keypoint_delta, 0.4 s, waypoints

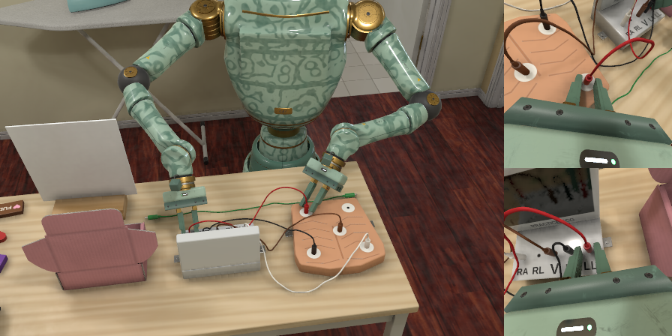R -186 1025 913, 14 72 -68, -98 -1 -21, 22. L 133 1026 1015, -49 68 -55, -74 0 67, 22. Base. Camera 1080, -2 66 75, 100 2 0

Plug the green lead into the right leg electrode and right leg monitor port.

R498490507499503501499502501 L505492505500501500500501500 B500500500
